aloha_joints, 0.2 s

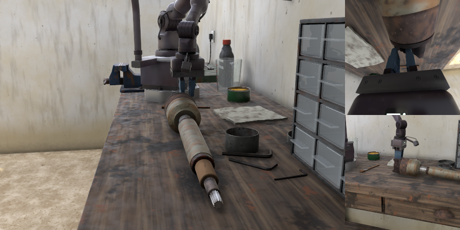R joints 26 55 -43 98 44 51 -31, 223 -354 980, -6 6 -100, -85 -53 2, 17. Camera 626 -1290 1169, -42 87 -25, 90 43 -2
[0.460, 0.960, -0.747, 1.711, 0.773, 0.889, -0.543, 0.18]

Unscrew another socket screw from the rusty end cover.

[0.319, 1.033, -0.843, 1.702, 0.674, 0.862, -0.396, 0.00]
